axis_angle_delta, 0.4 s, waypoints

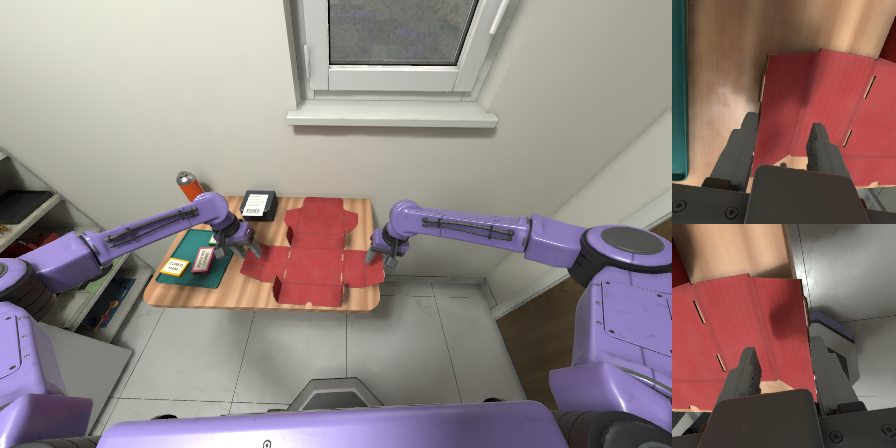R 490 -146 57, 3 21 -98, -11 -97 -21, 47. L 532 252 58, -2 -20 -98, -10 -97 20, 46. Base. Camera 126 -4 675, 64 -3 -77, -4 -100 0

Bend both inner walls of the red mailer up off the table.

right position: -0.3 -2.4 -1.8; rotation: 0.99 -0.11 0.00 9.5; gripper: 4.5
left position: 0.3 2.4 -2.0; rotation: -0.99 0.10 0.00 9.6; gripper: 4.5
base: 0.0 0.0 0.0
